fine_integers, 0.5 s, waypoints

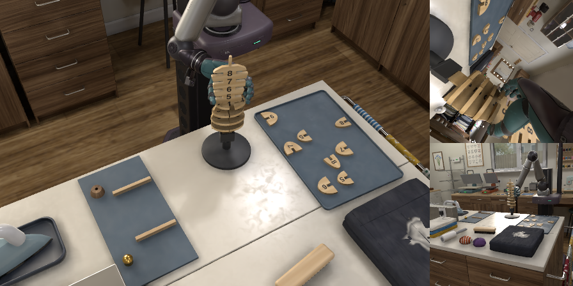R 453 -207 1094, 93 -36 -3, 36 93 -7, 80, tips 16 -2 124, 21 93 125, 4 93 125, -12 93 121, -28 94 107. Base. Camera 1203 -714 1950, -56 34 -75, 51 86 1
45340,-20740,109379,2423,15959,-3436,8030,1552,-198,12412,2097,9340,12468,409,9323,12513,-1235,9334,12125,-2764,9429,10733,0,0,0

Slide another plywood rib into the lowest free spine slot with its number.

45048,-20878,109348,2561,15710,-3732,6527,1437,214,12396,2187,8871,12483,415,9331,12508,-1231,9355,12124,-2732,9435,10731,-9,-25,-2
